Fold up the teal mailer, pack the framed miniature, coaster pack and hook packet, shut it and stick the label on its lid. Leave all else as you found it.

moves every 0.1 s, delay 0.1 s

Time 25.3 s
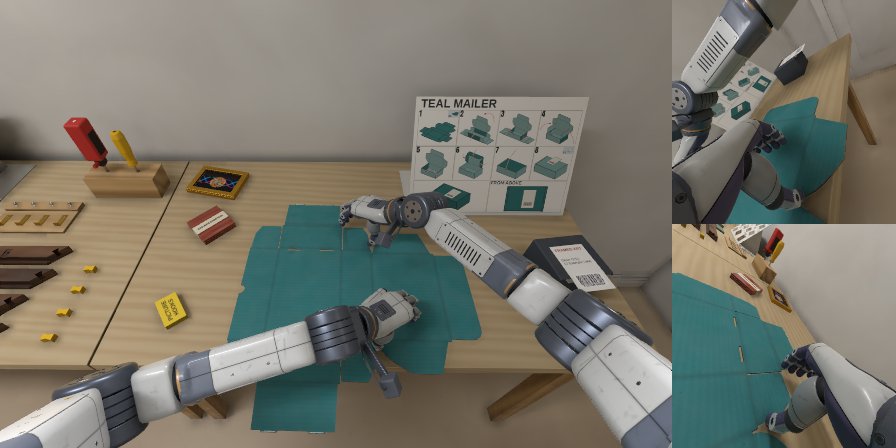C547 R512655386482597516427476564069t513505624i521590626m504589625r488590622l473591608e582604296 L529655321518597515424524440070t515496624i521411626m504410625r488410622l472409608e420621280 E500548

R498505500t504505501
Rt504505500
Lt504498501
R499503502t504504500 L501502498
R500500506t504503500 L502499494500499500500
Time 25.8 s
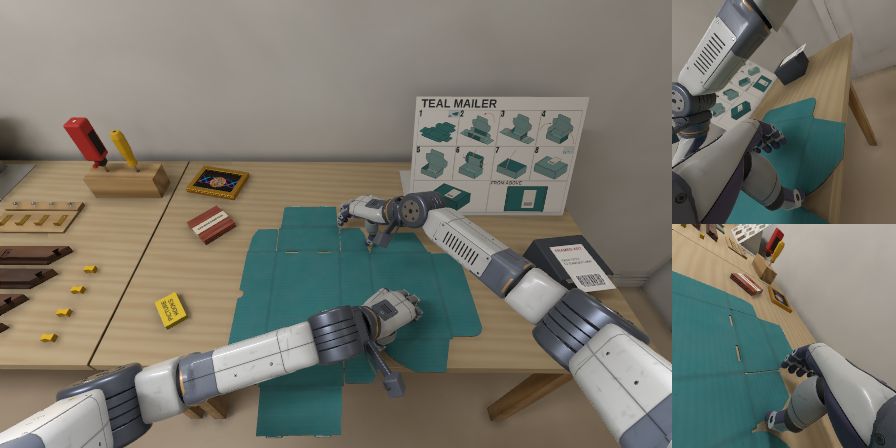C547 R511655386482597515426476564068t515506624i521590626m504589625r488590622l473591608e582604296 L529655321519597515424524440070t516496624i521411626m504410625r488410622l472409608e421621280 E500548

R501493508 L502493492t503499501
R503484507t501501500 L499485494
R512480499t498498500 L490480502501498499500t498501500
R525483488500502500500t497496500 L475483512501497500500t497501500
R538489479500503500500 L461489522500497500500t497501499
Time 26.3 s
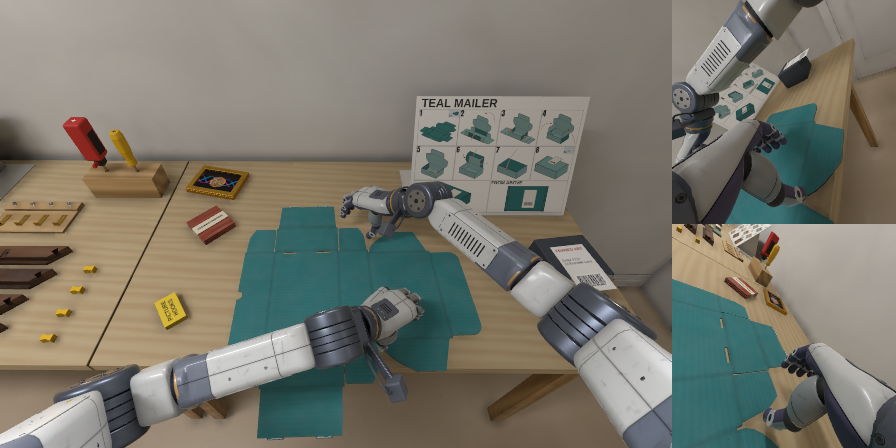C547 R514649387482597516427476564067t517507624i521590626m504589625r488590622l473591608e583602297 L527649319519597516425524438069t518495625i521411626m504410625r488410622l472409608e421622279 E500548

R544493474500503500500 L454493529500497500500
R543496469500503500500 L454495533500497500500
R539497464500503500500 L459496537500497500500e468477509
R531497459 L467497542
R523498455499501500500 L475498546500498500500
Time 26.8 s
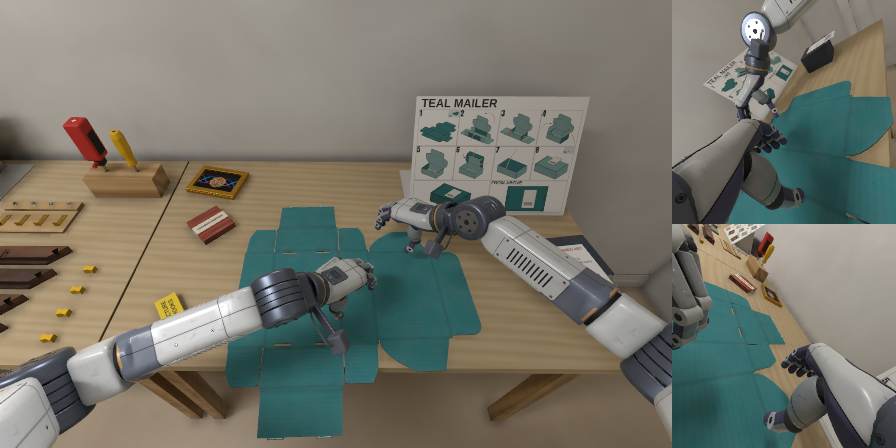C547 R536645370483597518431475568069t515505624i521590626m504589625r488590622l473591608e608601278 L505645338518597517428524435070t516496624i521411626m504410625r488410622l472409608e402610283 E500548

R514499450499501500500 L484499551
R507500446e529490463 L493500555
R499501444 L502500557
R492503446 L509501554500501500500
R485504450499498501500 L516503549
